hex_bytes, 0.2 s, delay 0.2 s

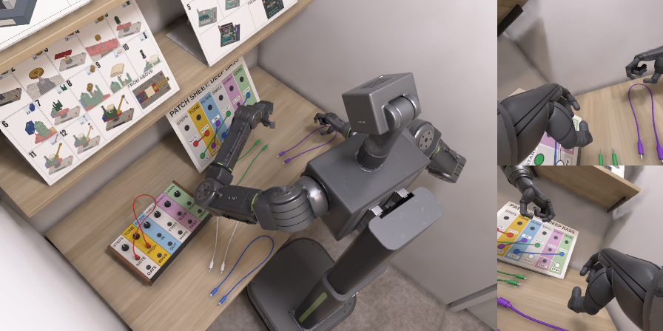R 338 1260 932, -65 74 20, -45 -58 68, 13, tips 14 22 90, 14 57 92, 5 36 62, -9 34 55, -18 32 50. L 144 1183 905, 30 95 12, -27 21 -94, 12, tips 14 -22 90, 14 -57 91, 5 -36 62, -9 -34 55, -18 -32 50. Base. Camera 2187, 5 86 51, 100 -6 0

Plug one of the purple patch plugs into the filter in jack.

7FD800800800809807D788008008008008008008008008008008008008008008007FD8017FD7F97FD7FFD9680080080080080080080080080080080080080080080079B96F7FF
